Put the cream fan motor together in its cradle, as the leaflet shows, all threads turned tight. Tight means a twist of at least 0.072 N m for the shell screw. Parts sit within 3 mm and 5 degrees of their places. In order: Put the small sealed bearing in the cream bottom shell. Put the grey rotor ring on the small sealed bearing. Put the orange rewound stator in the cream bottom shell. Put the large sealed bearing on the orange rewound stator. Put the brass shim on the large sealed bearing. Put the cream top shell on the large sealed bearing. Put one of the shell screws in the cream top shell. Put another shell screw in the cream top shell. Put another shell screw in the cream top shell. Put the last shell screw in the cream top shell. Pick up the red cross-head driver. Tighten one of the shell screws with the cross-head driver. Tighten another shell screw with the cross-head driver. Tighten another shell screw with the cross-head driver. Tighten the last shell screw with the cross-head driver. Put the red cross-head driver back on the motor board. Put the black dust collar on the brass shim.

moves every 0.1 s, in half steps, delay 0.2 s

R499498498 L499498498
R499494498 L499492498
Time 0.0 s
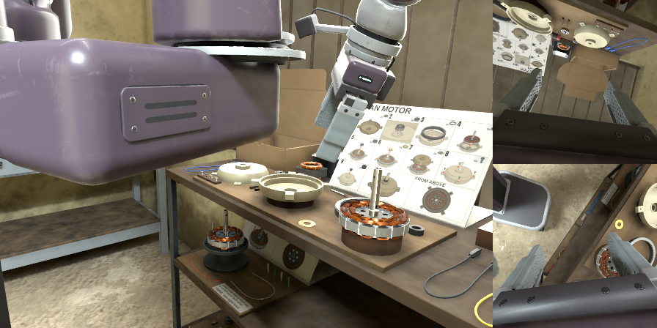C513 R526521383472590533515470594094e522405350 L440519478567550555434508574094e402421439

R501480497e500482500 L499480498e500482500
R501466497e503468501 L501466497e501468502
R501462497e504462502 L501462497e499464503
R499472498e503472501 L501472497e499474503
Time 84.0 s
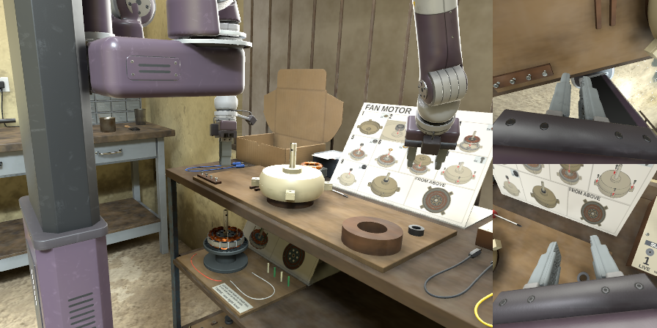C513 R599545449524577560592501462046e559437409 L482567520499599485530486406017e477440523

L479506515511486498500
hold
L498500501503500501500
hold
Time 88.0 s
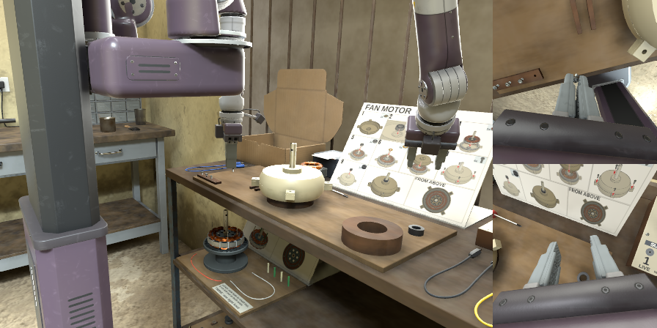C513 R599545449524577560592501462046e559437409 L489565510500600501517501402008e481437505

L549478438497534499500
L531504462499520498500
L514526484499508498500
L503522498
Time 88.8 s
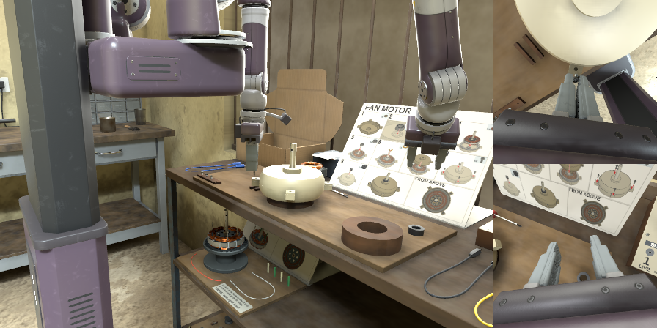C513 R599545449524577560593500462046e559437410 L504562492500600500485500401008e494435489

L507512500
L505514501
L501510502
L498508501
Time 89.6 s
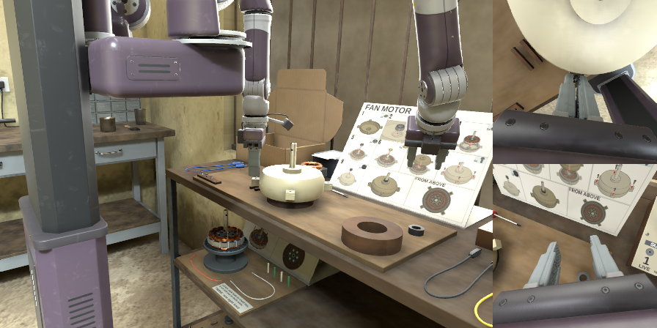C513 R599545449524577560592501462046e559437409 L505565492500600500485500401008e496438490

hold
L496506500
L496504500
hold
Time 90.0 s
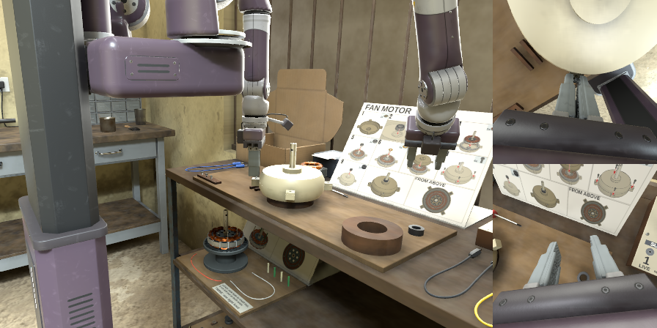C513 R599545449524577560593501462046e559437410 L505566492501600500485500401008e496438490

hold
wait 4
L497502499
hold
L495502499
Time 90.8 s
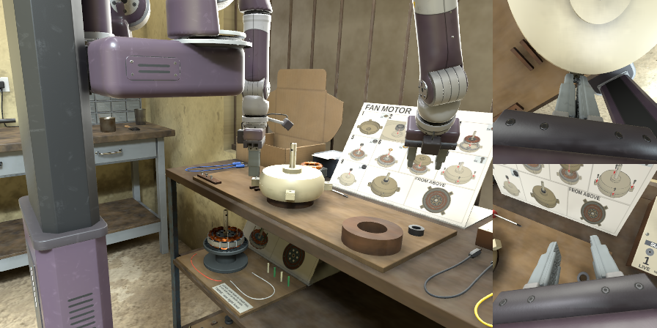C513 R599545449524577560593501462046e559437410 L505565492500600500485500401008e496438490

hold
L493504500
L494502501
hold
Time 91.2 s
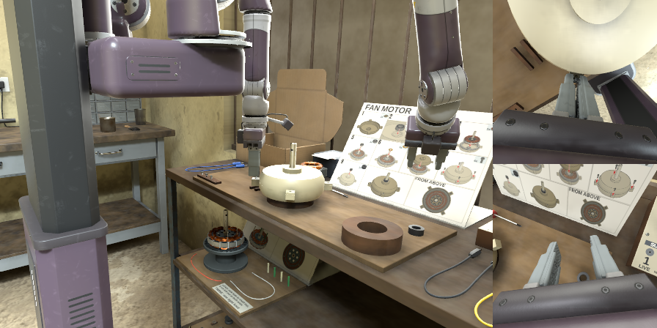C513 R599545449524577560593501462046e559437409 L505565492501600500485500401008e496438489

L495504503
L497502502
L497500499
hold
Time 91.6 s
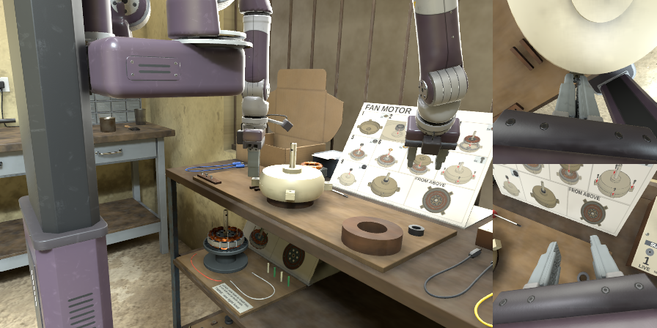C513 R599545449524577560592501462046e559437409 L505566492500600500485500401008e496439490

L497502499
L496504500
L497504499
hold
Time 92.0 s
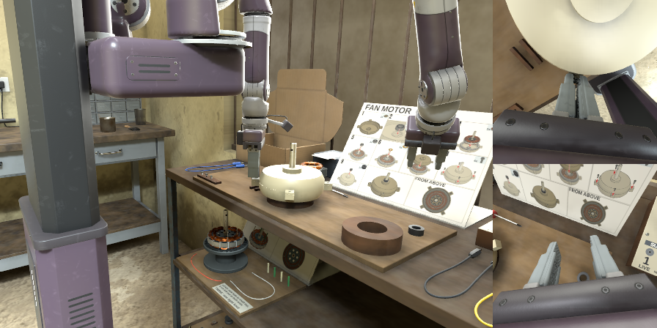C513 R599545449524577560593501462046e559437409 L505567492500600500485500401008e496439490

L497504499501500502500
L497506502
hold
L497504502
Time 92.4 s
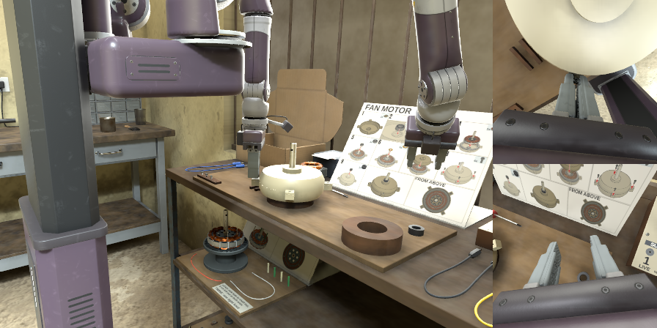C513 R599545449524577560593501462046e559437409 L505567492500600500485500401008e496439490

L497502502
hold
L498500501
hold
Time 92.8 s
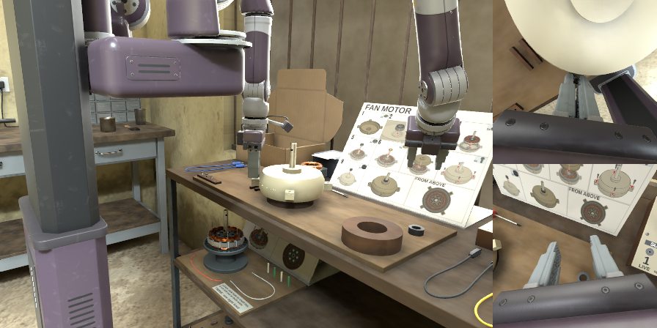C513 R599545449524577560592501462046e559437410 L505567492499600500485500401008e497439490

hold
hold
hold
L497500502500500500510
L497500502500500500508
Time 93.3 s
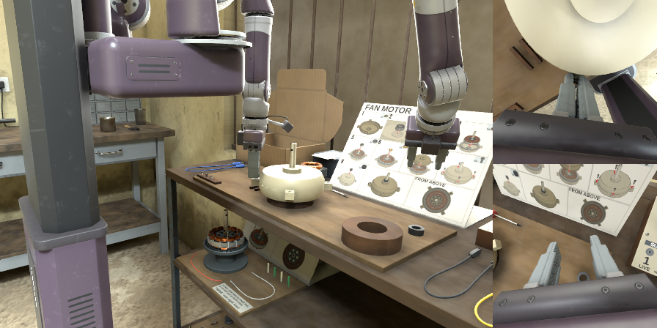C513 R599545449524577560593501462046e559437410 L505567492499600500485500401008e497439490

hold
L497498499
hold
L497498499
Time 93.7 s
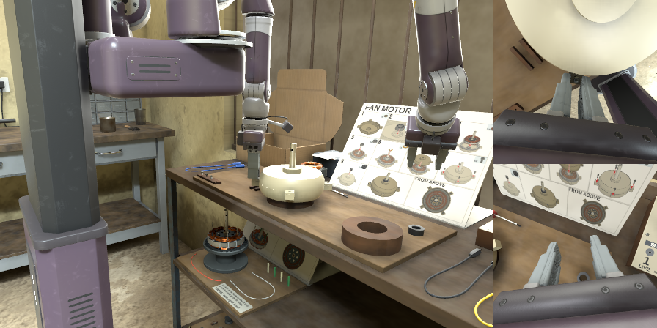C513 R599545449524577560593501462046e559437410 L505567492499600500485500401016e497440490

hold
hold
hold
L493486504499502498500
L487476510499504498500
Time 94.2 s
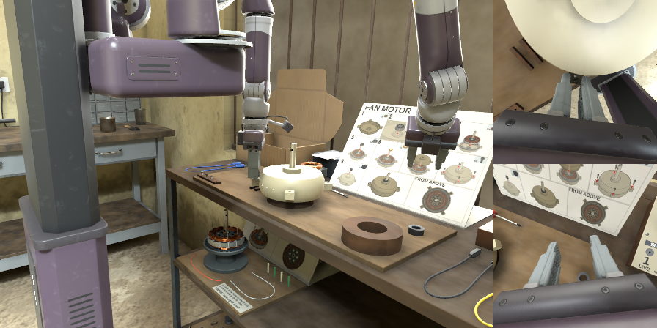C513 R599545449524577560593501462046e559437409 L505567492499600500485500401016e497439490

L474484527500512500500
L459498548500520500500
L445506568499528498500
L434510580500534500500
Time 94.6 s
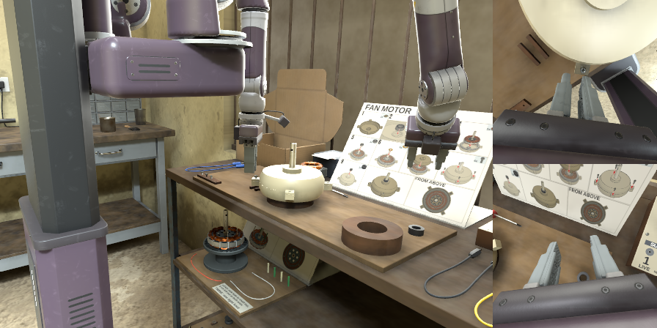C513 R599545449524577560593501462046e559437409 L503564495500600500481500402016e494436492

L429512587500536500500
L430512589500538500500
L427510589500538500500
L427510589502538499500
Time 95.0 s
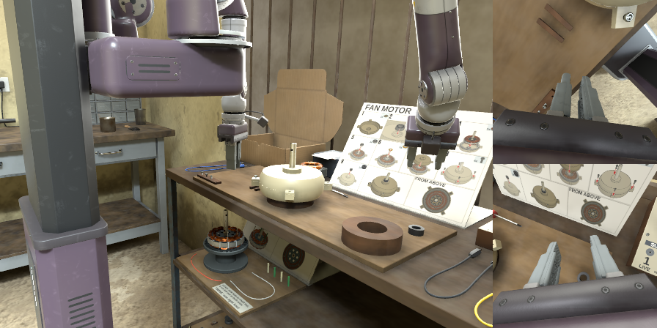C513 R599545449524577560593501462046e559437409 L489566514500600499455499411016e482438507

L429510587503538501500
R497498499 L431510586503538501500
L434510580501534502500
L441510569501528502500
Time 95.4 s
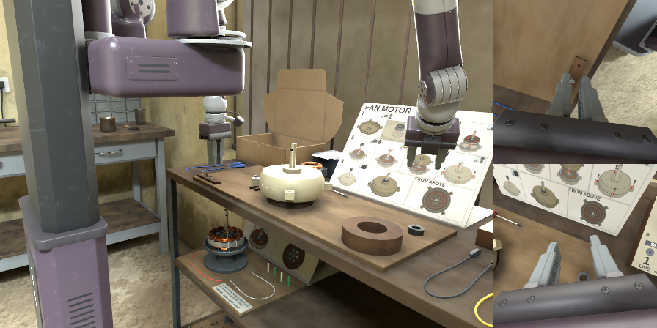C513 R599545449524577560593501462046e559437409 L476568531501600499435500424016e468441523

L454508551502522499500
L469506533502516499500
L482502513503508501500
hold
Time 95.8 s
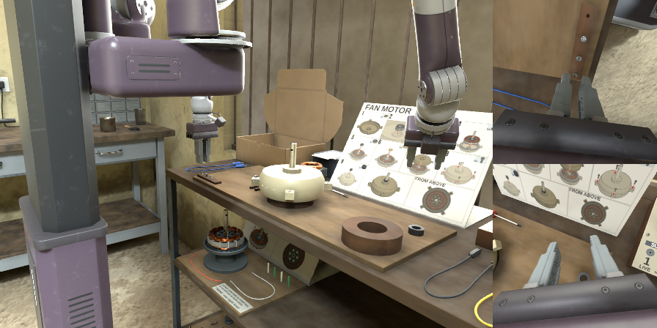C513 R599545449524577560593500462046e559437409 L464570546501600499420500440016e458443536

L499498498
L499498498500500500500
hold
hold
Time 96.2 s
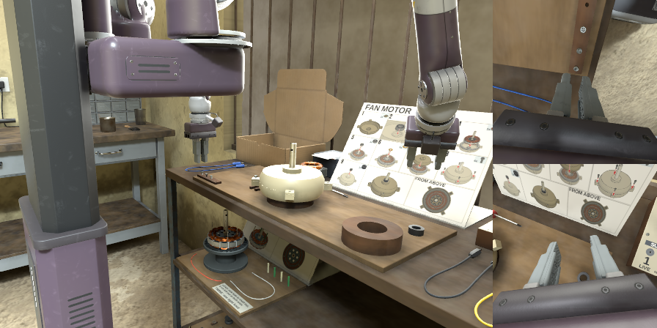C513 R599545449524577560593500462046e559437409 L462570548500600500418500443016e457443538

L497516499
L499532498
L500532500
L500524500
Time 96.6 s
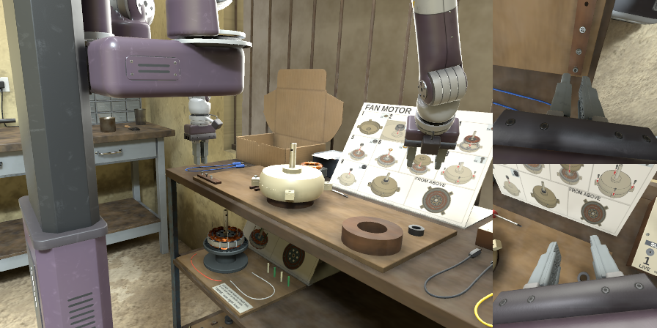C513 R599545449524577560593500462046e559437409 L462572548500600499418500443016e457445538

L497518499
L497514499
L499508498
hold
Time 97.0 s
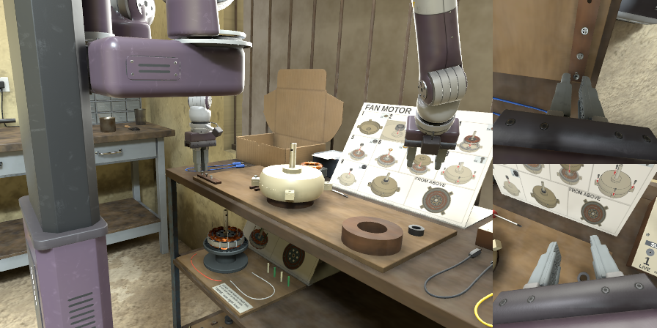C513 R599545449524577560593500462046e559437409 L462578548500600499418500443016e457451539

hold
L499498498500500500484
hold
hold
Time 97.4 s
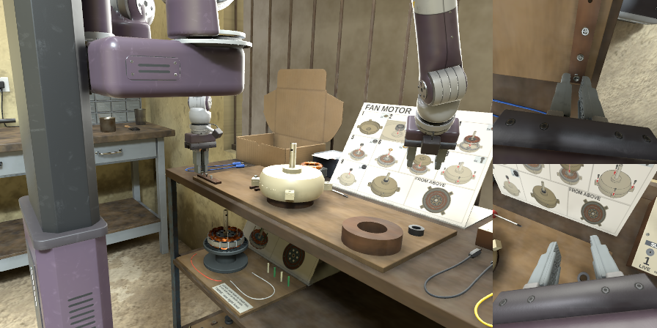C513 R599545449524577560593500462046e559437409 L462579548500600499418500443016e457452539

L497500499
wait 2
L497482499
L501466497502502499500
L514464489502506499500
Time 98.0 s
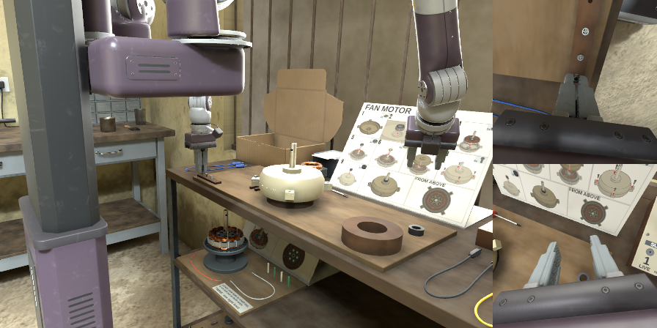C513 R599545449524577560592501462046e559437409 L462579548500600499418500443008e457452539

L531472479500510500500
L561476470498518501500
L587478461498526501500
L603476454500532500500e580482447
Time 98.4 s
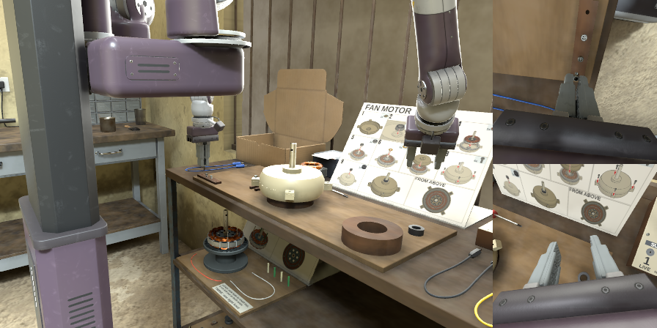C513 R598545449524577560592500462046e559437409 L465572546500600500415501447008e460445537

L612474453500534500500e574482434
L613472450500534500500
L614472449499534498500
L613474448499534498500
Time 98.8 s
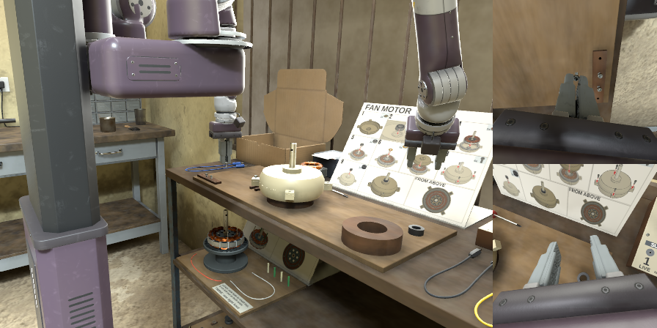C513 R599545449524577560592500462046e559437410 L486568537500600500406500466008e477441527

L613476448499534498500
L613474448499534498500
L610474450499534498500
L601478455499530498500
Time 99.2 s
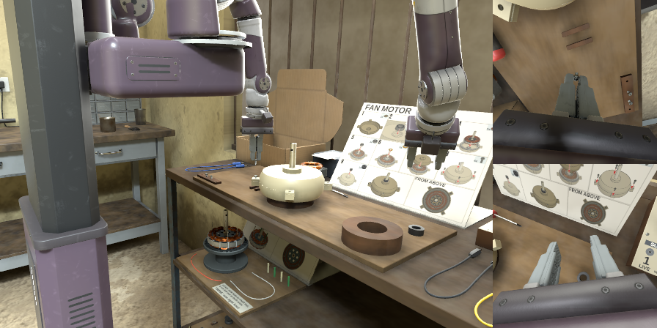C513 R599545449524577560592500462046e559437409 L511562526499600501400499491008e490439512

L584486461499524498500
L554508474499516498500
L521528488499508498500
L504524495
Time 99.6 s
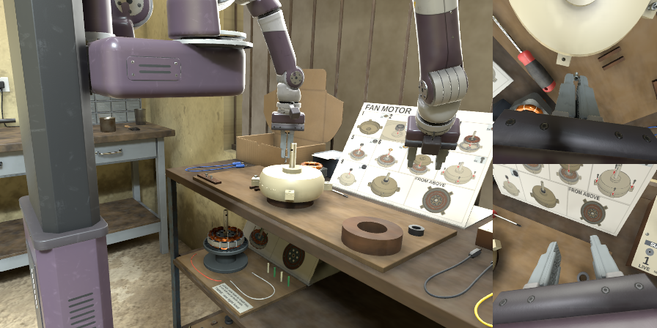C513 R599545449524577560592501462046e559437409 L532558516499600501401499512008e497441502

hold
hold
hold
hold
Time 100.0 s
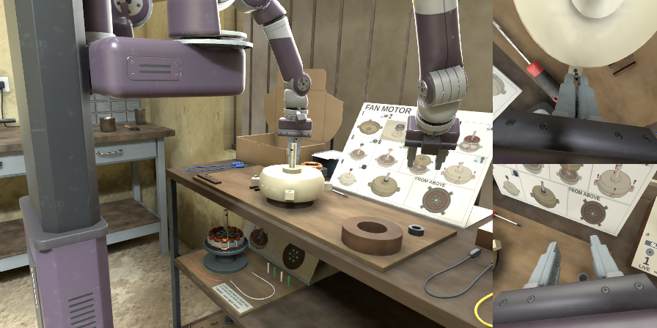C513 R599545449524577560592501462046e559437409 L535562515500600500401500516008e499446501

L497498502
L498498504
hold
hold
hold
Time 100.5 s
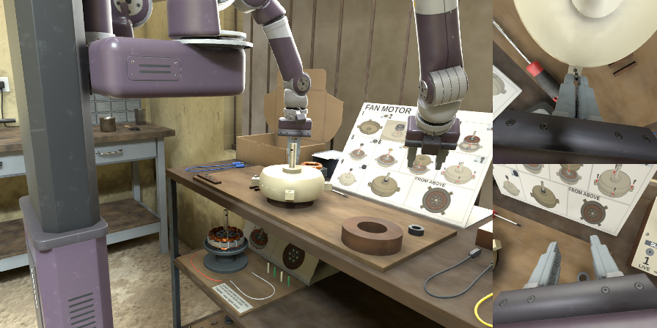C513 R599545449524577560592501462046e559437409 L535562515500600500401500516008e499446501

L499504498
L500512496
L498512497
L497510499
L498508501
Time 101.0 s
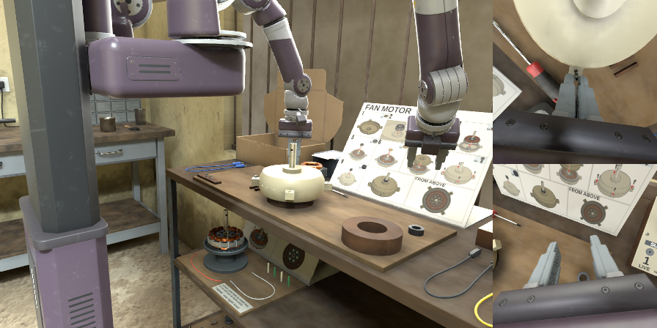C513 R599545449524577560593501462046e559437409 L535563515500600500401500516008e500447501

L498508501
L498508501
L497508499
hold
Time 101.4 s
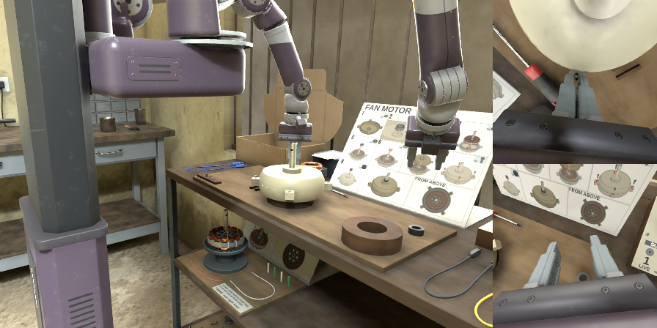C513 R599545449524577560593501462046e559437409 L536566514500600500401500516008e500449501

hold
hold
L500500500500500500500
hold
hold
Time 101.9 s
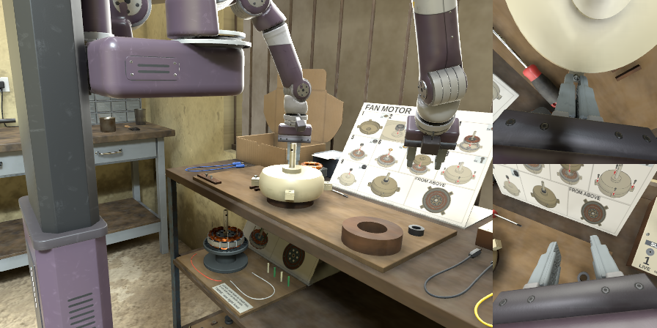C513 R599545449524577560593500462046e559437410 L535566514499600500401499516008e500450501

hold
L500500500500500500510
L500500500500500500508
hold
hold
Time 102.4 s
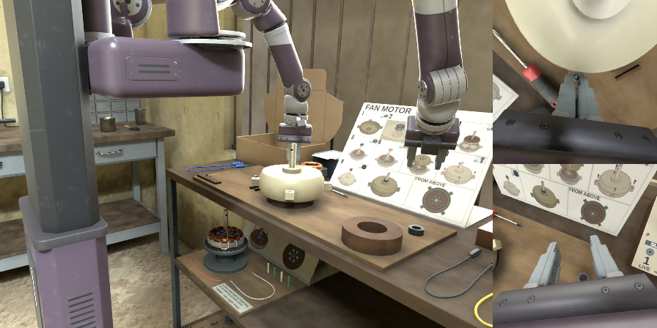C513 R599545449524577560593500462046e559437409 L535566514499600500401499516008e500450501

hold
hold
hold
L492486502501500497500
